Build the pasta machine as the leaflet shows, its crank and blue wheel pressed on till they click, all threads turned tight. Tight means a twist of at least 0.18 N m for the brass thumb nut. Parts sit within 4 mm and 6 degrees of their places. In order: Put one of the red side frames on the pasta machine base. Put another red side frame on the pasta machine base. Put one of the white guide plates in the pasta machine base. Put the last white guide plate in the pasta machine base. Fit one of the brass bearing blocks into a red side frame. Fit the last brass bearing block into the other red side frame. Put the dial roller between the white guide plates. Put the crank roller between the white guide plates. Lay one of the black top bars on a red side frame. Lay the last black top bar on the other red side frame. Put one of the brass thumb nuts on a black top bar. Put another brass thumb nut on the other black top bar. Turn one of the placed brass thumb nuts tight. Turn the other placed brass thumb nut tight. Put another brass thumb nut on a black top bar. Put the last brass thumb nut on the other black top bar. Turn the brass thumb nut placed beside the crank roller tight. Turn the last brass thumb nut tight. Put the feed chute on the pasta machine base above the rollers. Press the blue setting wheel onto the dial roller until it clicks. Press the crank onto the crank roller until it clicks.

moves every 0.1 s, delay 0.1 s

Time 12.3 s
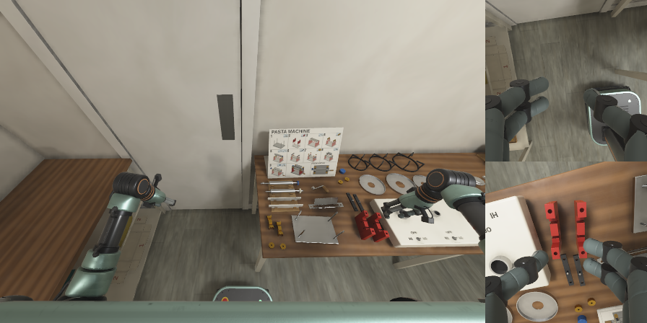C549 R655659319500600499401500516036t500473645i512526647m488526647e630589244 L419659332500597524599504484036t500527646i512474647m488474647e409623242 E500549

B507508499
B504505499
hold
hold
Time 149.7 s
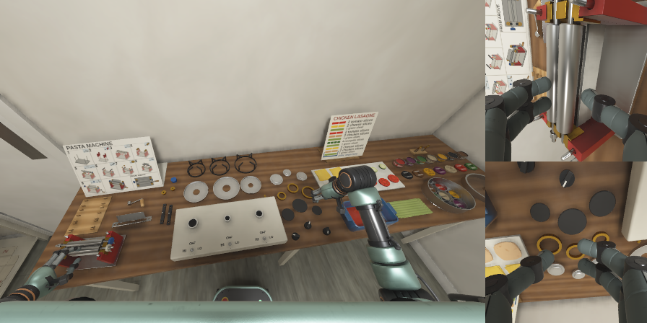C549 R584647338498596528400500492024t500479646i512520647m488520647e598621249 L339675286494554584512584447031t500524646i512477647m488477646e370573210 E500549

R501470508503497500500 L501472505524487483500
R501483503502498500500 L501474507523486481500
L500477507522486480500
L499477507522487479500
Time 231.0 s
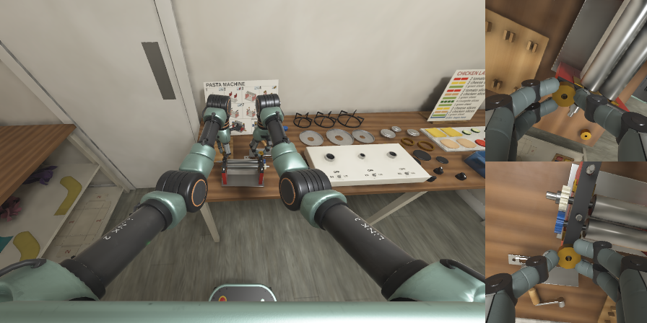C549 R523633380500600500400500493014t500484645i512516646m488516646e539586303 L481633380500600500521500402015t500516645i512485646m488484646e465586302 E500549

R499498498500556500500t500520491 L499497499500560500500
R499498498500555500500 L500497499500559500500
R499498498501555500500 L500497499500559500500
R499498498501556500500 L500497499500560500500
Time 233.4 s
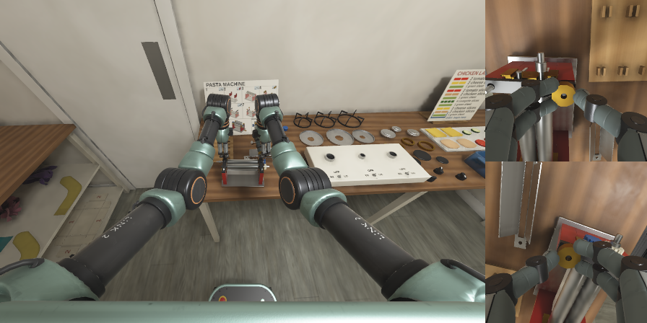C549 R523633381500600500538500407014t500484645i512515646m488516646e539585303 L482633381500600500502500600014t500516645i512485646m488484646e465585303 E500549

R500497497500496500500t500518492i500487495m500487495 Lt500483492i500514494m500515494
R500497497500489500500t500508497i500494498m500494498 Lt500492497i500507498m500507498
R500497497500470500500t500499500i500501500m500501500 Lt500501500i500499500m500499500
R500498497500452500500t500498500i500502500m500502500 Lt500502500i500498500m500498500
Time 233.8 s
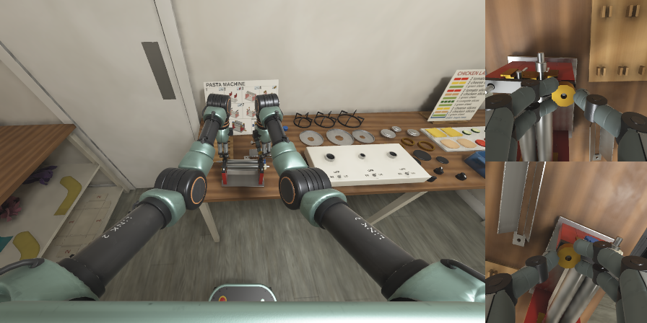C549 R522633381500600500563500423017t500482646i512517646m488517646e539585303 L482633381500600500502500600018t500517645i512483647m488482647e465585303 E500549

R500498497500442500500t500498500i500503500m500503500 L500498498500497500500t500503500i500498500m500498500
R500499497500441500500t500497500i500503500m500504500 L500499498500492500500t500503500i500497500m500497500
R500500497500440500500 L500500498500476500500t500503500
R500500497500440500500m500501500 L499500498500458500500t500501500
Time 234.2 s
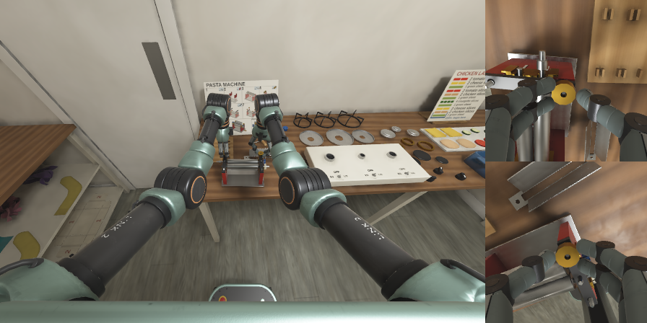C549 R522633381500600500599500485023t500479646i512519646m488521646e539585303 L482632382500600501486499599023t500520645i512480647m488480647e465585304 E500549

R500499497500440500500t500498500i500501500 L499499498500448500500
R500498497500440500500i500501500m500501500 L499499497500445500500m500500499
R501499497500440500500 L499499497500444500500t500501500i500499499m500499499
R501499498500441500500t500499500i500501501 L499499497500445500500
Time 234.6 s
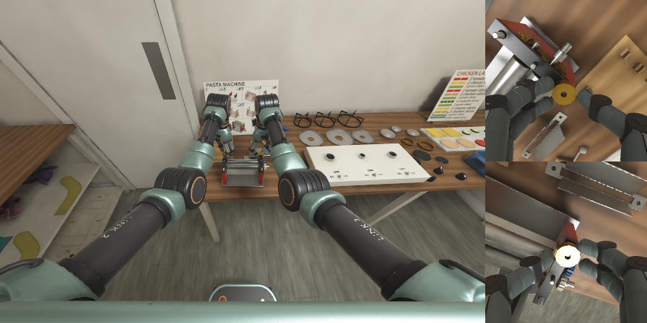C549 R522633380500600500568500573026t500478646i512521646m488522646e539586303 L481633381500600500416500554025t500521645i512479647m488479646e465585303 E500549

R501499498500440500500 L500499498500445500500t500502500i500499500m500499500
R501498498500441500500 L500499498500445499500
R501499498500441500500i500501500 L500499497500445499500
R501499498500441500500 L499499497500445500500
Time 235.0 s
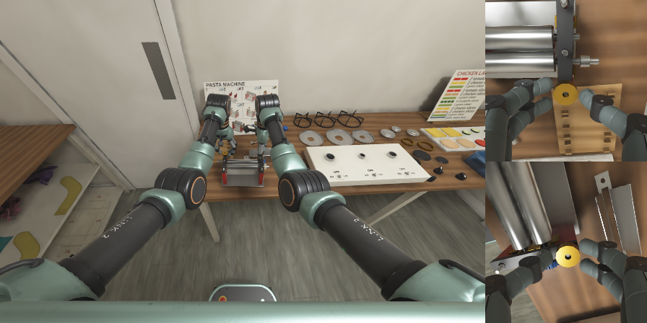C549 R523632380500600500501500600027t500477646i512521647m488522646e539586303 L481633381500600500401500488027t500523645i512478647m488478646e464585303 E500549

R501499499500440500500 L500498497500444500500
R501499499500441500500 L501498497500445500500
R501499499500441500500 L501499498500446500500
R501499499500440500500 L500499498500445500500
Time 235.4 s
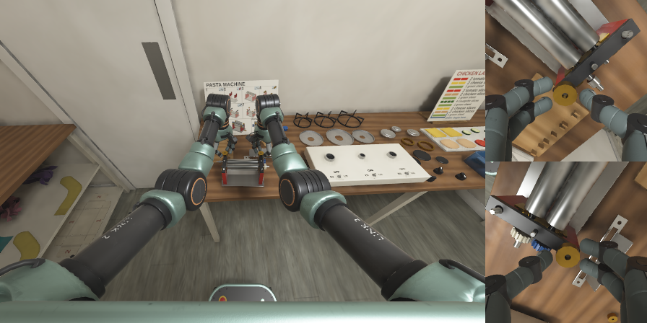C549 R523633380500600500418500558028t500477646i512522647m488522646e539586303 L481633381500600500447500415027t500523645i512478647m488478646e465586303 E500549

R501498499500440500500 L500499498500445500500
R500498499500441500500 L500499498500445500500
R500498499500442500500 L501499498501445500500
R500499499501440500500 L501498498501444500500
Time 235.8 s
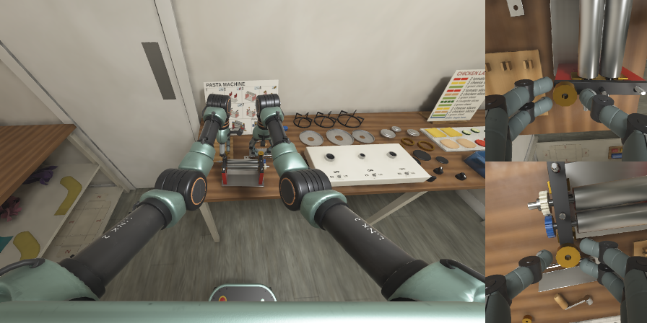C549 R523633381500600500401500487028t500477646i512522647m488522646e539586303 L482633381500600500515500401027t500523645i512478647m488478646e465586303 E500549

R500499499501441500500 L501499498500445499500
R500499499500441499500 L500498499500445499500
R499498499500441499500 L500499499500445500500
R499499499500441500500 L500499499500446500500
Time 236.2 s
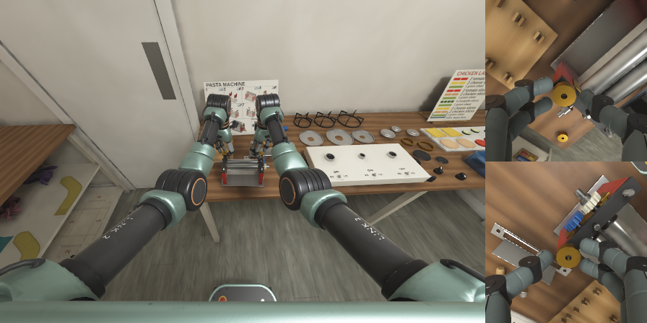C549 R523632381500600500453501412028t500477646i512522647m488522646e539585303 L482633381500600500586500448027t500523645i512478647m488478646e465586303 E500549

R499499498500440500500 L500499499500444500500
R500499498500457500500 L500498499500443500500
R500499498500481500500 L500498499500443500500
L500499499500442500500
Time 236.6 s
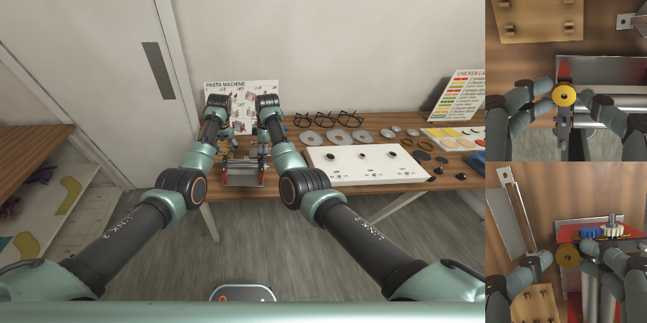C549 R523633381500600500500500400028t500477646i512522647m488522646e539585303 L482632381500600500598500517027t500523645i512478647m488478646e465585303 E500549

L500499499500443500500
L499499499500442500500
L499499499501442500500
L499499498500458500500
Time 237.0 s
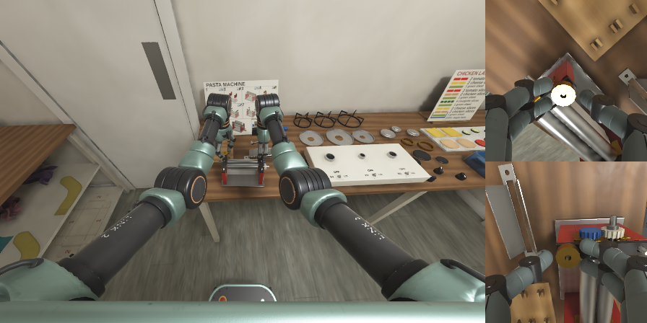C549 R523633381500600500501500400028t500477646i512522647m488522646e539585303 L482633381500600501547500588027t500523645i512478647m488478646e465585304 E500549

L500499498500481500500
hold
L500499498
Rt500502500i500498500m500499501 Lt500499501i500502500m500501501
Rt500505500i500494500m500496501 Lt500496501i500505500m500504501
Rt500505500m500496500 L500499497500501500500t500496500i500505500m500505500
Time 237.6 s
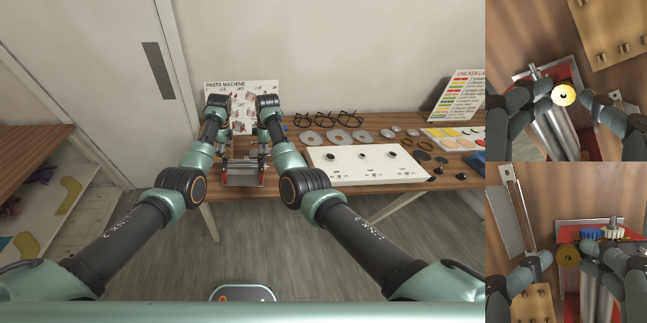C549 R523633381500600500501500400026t500478646i512521647m488522647e539585303 L482633381500600500539500592027t500522645i512479647m488478647e465585304 E500549

Rt500505500i500494500m500494500 L500499497500503500500t500494500i500505500m500506500
Rt500505500i500494500m500494500 L500499498500507500500t500494500i500501500m500506500
Rt500501500i500499500m500498500 L501499498500523500500t500499500m500506500
Rt500507497i500495498m500496498 L501499498500543500500t500497499i500503499m500502499
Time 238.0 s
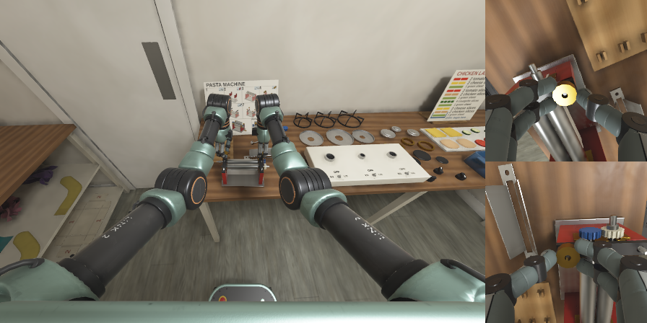C549 R523633381500600500501500400017t500482646i512516647m488517647e539585303 L482633381500600500547500588018t500518646i512482647m488484647e465585304 E500549

R500499498500503500500t500515493i500489495m500490495 L500499498500555500500t500490496i500511497m500507497
R500499498500506500500t500522489i500483493m500484493 L500499498500559500500t500483492i500515494m500510495
R500499498500518500500 L499498498500559500500i500515494m500512495
R500498498500538500500m500485494 L500498498501558500500t500482492i500516494m500513495
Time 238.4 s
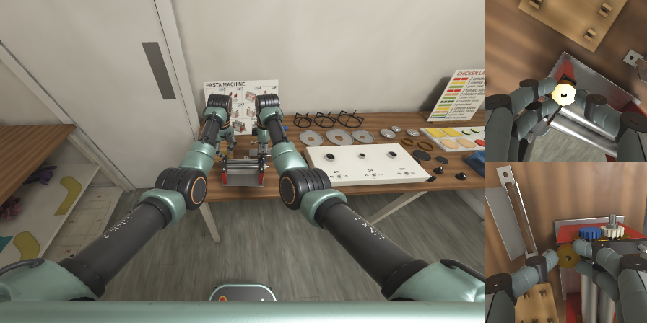C549 R523633381500600500494500400014t500484645i512515646m488516646e539585303 L482633381500600500596500530014t500516645i512483647m488486646e465585303 E500549

R500498498500553500500 L500498498501559500500t500480491i500518493m500515494
R500498497500559500500 L500498498500560500500
R500498497500559500500 L500498499500559500500
R500498497501560500500 L500498499500560499500
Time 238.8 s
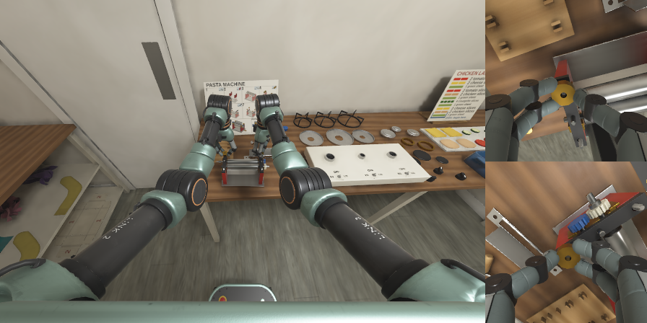C549 R523633381500600500427500431014t500484645i512514646m488516646e539585303 L482633380499600500585500448014t500515645i512483647m488486646e465586303 E500549

R500498497501559500500 L500497499500559499500
R500498498500560500500 L500498499501561499500
R500498498500559500500 L500498499501560500500
R500498498501559500500 L501497499500559500500
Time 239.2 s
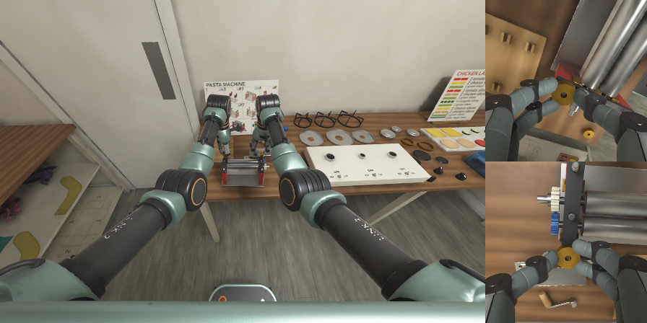C549 R523633381500600499400500508014t500484645i512514646m488516646e539586303 L481633380500600500518500402014t500516645i512483647m488486646e465587303 E500549

R500498498501561500500 L501498499500561500500
R500498498500559500500 L501498499500559499500
R500498498500559500500 L501497498500559500500
R500498498501559500500 L501497498500559500500
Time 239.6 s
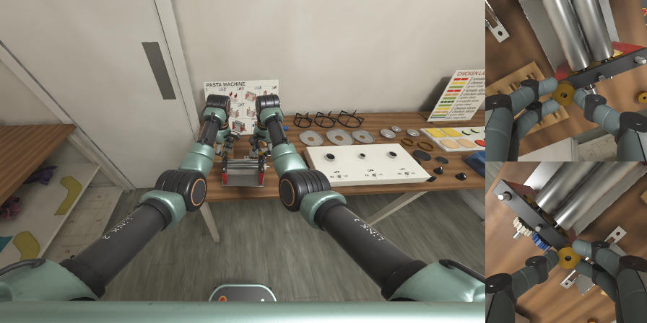C549 R523633380500600499442501581014t500484645i512514646m488516646e539586303 L481633381500600500437500423014t500516645i512483647m488486646e465586303 E500549

R500498498501559500500 L501498498500559500500
R500498498501559500500 L501497498500559500500
R500498498500560500500 L501497498500560500500
R500498499500560500500 L501497498500560500500
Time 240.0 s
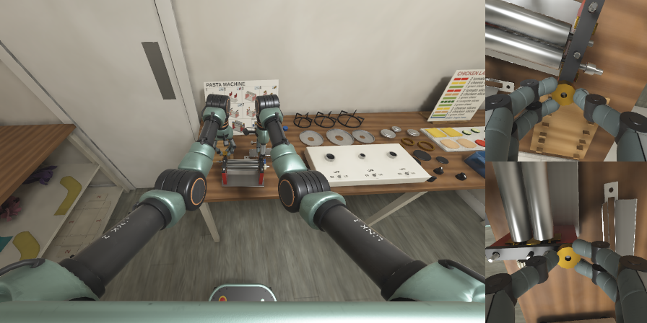C549 R522633380500600500523500597014t500484645i512514646m488516646e539587302 L481633381500600500400500496014t500516645i512483647m488486646e465585303 E500549

R500498499500559500500 L501497498500560500500
R500497499501559500500 L501497497500559500500
R500497499501561500500 L501497497500560500500
R500498499500561500500 L501497497500561500500
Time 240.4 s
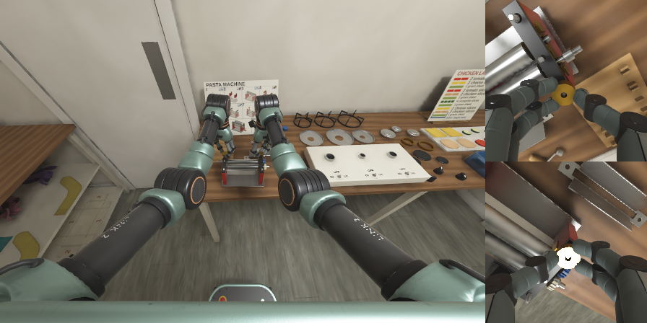C549 R522633380500600500588500547014t500484645i512514646m488516646e539586302 L481633381500600500432500573014t500516645i512484647m488486646e464585303 E500549

R501497498500559500500 L501497497500560500500
R501497498500559500500 L500497497501549500500
R501498498500560500500 L500497497501527500500
R501497498500559500500
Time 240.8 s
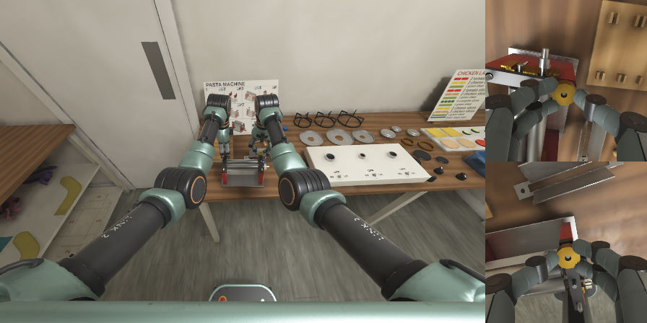C549 R522633381500600500594500465014t500484645i512514646m488516646e539585303 L482633381500600500499500600014t500516645i512484647m488486646e465585303 E500549

R501497498500560500500 L499497498500501500500
R501497498500552500500
R500497498501531500500
R500497498501511500500
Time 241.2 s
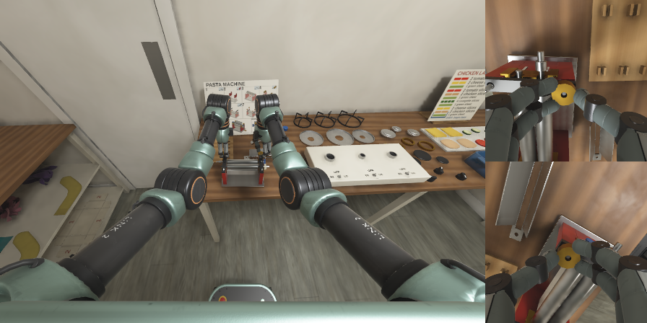C549 R522633381500600500542500409014t500484645i512514646m488516646e539585303 L482633381500600500502500600014t500516645i512484647m488486646e465585303 E500549

hold
hold
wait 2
R499496497
hold
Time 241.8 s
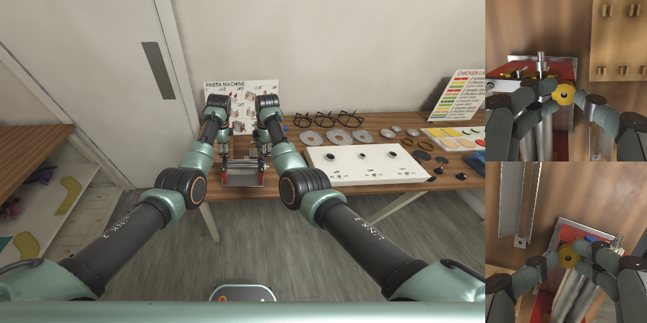C549 R522633381500600500539500408014t500484645i512515646m488516646e539585303 L482633381500600500502500600014t500516645i512484647m488486646e464585303 E500549

hold
R499496498500496500500t500513495i500489496m500490497 Lt500487494i500512495m500510496
R499496497500489500500t500503499i500497499m500498499 Lt500497499i500503499m500502499
R499496497500471500500t500499500i500501500m500501500 Lt500501500i500499500m500499500
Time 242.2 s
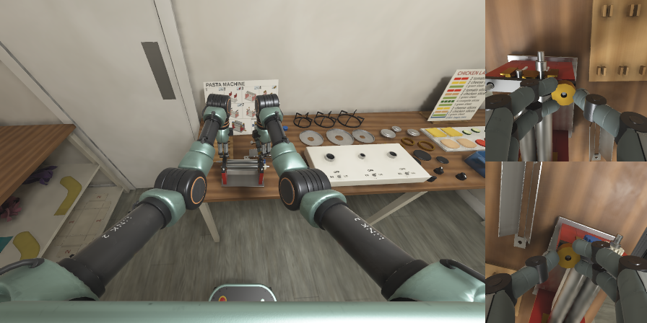C549 R522633381500600500542500409015t500484645i512515647m488516646e539585303 L482633381500600500502500600014t500516645i512483647m488486646e464585303 E500549

R499497497500452500500t500498500i500502500m500502500 Lt500502500i500498500m500498500
R499497497500443500500t500497500i500503500m500503500 L499498497500497500500t500503500i500497500m500497500
R499498497500441500500t500496499i500503499m500504499 L499498497500492500500t500505500i500496500m500494500
R500500497500441500500 L499499498500476500500m500494500
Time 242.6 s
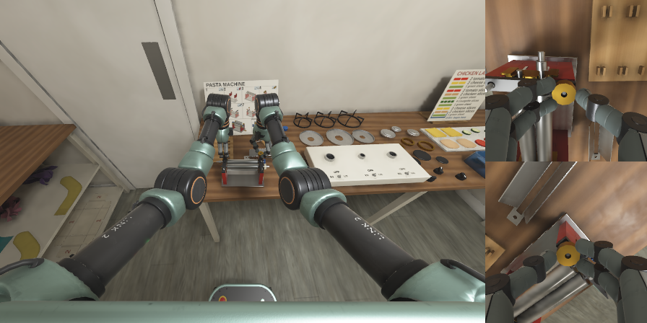C549 R522632381500600500589500454021t500481645i512519647m488519647e539585303 L482632381500600500499500600021t500519646i512480647m488483647e465585304 E500549

R500500497500439500500i500502499m500501500 L500500499500458500500i500498500m500496500
R501500497500440500500t500499500i500502500 L500500498500448500500
R500499498500441500500t500499501m500500501 L500499497500446500500
R501498498500441500500m500501500 L499499497500446500500
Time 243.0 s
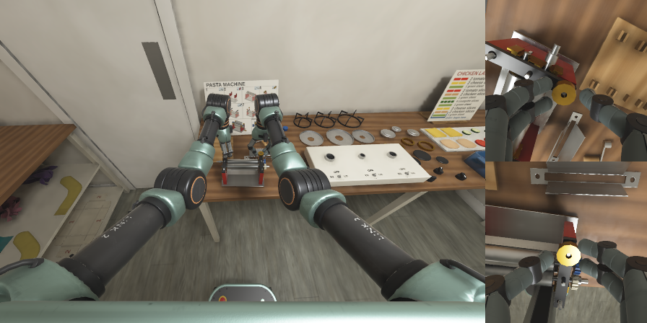C549 R522632380500600500592500539026t500478645i512521646m488521646e539586303 L481633381500600500442500582028t500523646i512478647m488478647e465585303 E500549

R501498497501441500500m500501500 L499498498500446500500
R501499497500440500500 L499498497500444500500
R501499498500440500500 L500498497500444500500
R501498499500441500500 L500499497500445500500
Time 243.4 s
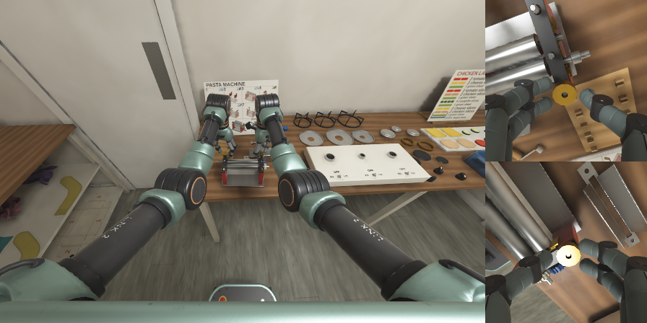C549 R522632380500600500532500595027t500477645i512521646m488522646e539586303 L481632381500600500401500517028t500523646i512478647m488478647e465586303 E500549

R501499498500440500500 L500499498500445500500
R501499498500440500500 L500499498500445499500
R501499499500440500500 L500499498500444499500
R501499499500441500500 L500499497500444500500
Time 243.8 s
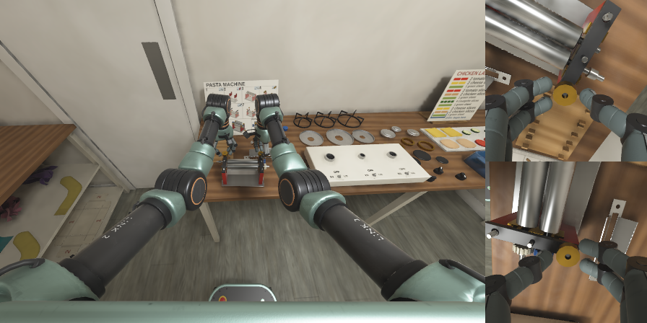C549 R523632380500600500449500586027t500477645i512521646m488522646e539586303 L481632381500600500419500441028t500523646i512478647m488478647e464586303 E500549

R501499499500441500500 L501499497500445500500
R501498499500441500500 L501499498500445500500
R501498499500441500500 L501499498500446500500
R500498499500440500500 L501498498500444500500
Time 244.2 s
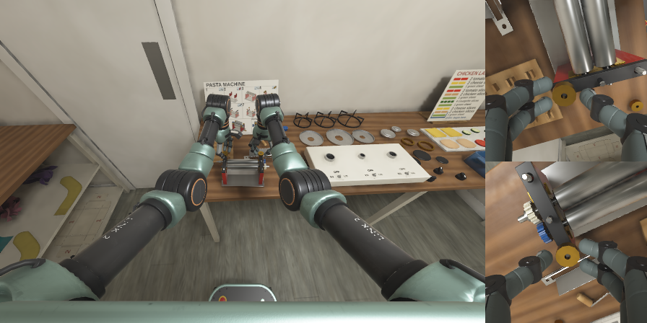C549 R523632381500600500402500519027t500477645i512521646m488522646e539586303 L481633380500600500485500401028t500523646i512478647m488478647e465586303 E500549

R500499499500441500500 L501498498500445500500
R499499499500440500500 L500499499500445500500
R499499499500440500500 L500499499500445500500
R499499499500441500500 L500499499500445500500
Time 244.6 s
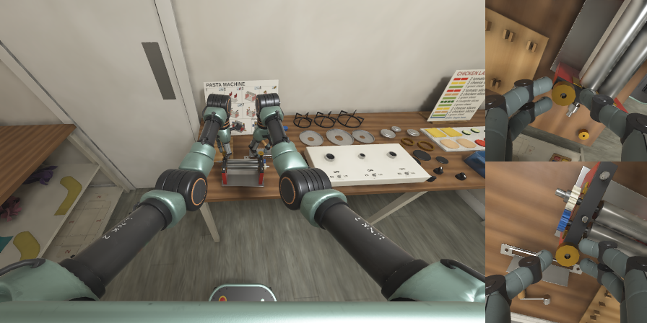C549 R523632381500600500421500438027t500477645i512521646m488522646e539585304 L482633380500600500559500420028t500523646i512478647m488478647e465586303 E500549

R499499499500440500500 L500498499500444500500
R499499498500442500500 L500499499500446500500
R500498498500458500500 L500499499500444500500
R500499498500480500500 L500499499500442500500
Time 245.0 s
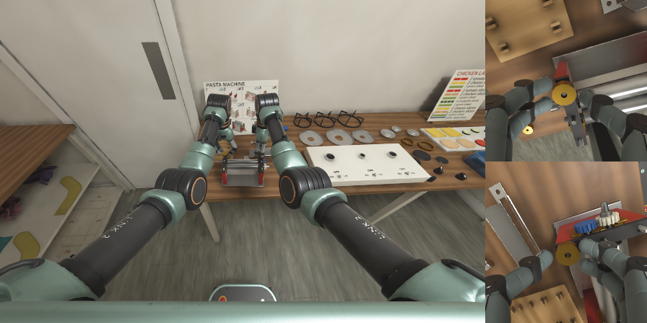C549 R522632381500600500492500400027t500477645i512521646m488522646e539585304 L482633381500600500599500486028t500523646i512478647m488478647e465585303 E500549

L500498499500442500500
L500498499500443500500
L499499499500442500500
L499499499500442500500
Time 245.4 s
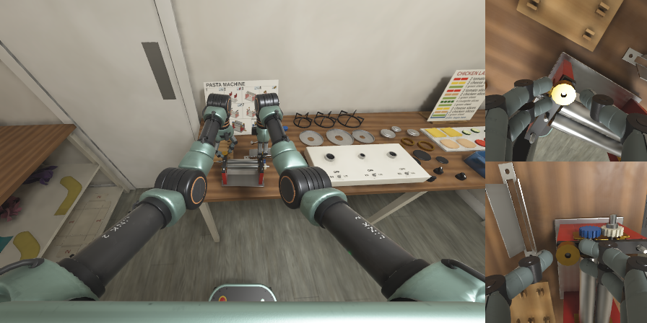C549 R522632381500600500501500400027t500477645i512521646m488522646e539584304 L482632381501600500577500563028t500523646i512478647m488478647e465585304 E500549

L499499498500458500500
L500499498500481501500
L500499498
hold
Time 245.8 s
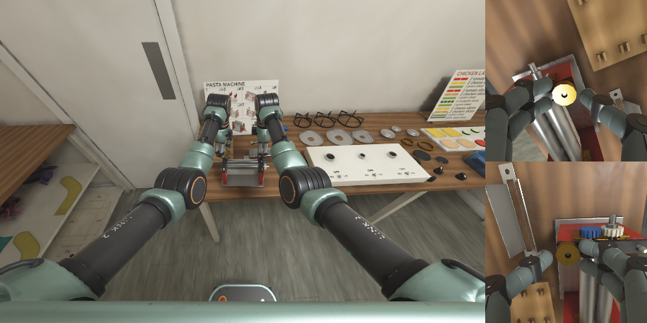C549 R522632381500600500501500400027t500477645i512521646m488522646e539584304 L482633381500600500539500592028t500523646i512478647m488478647e465585304 E500549

hold
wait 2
R501500498
hold
hold
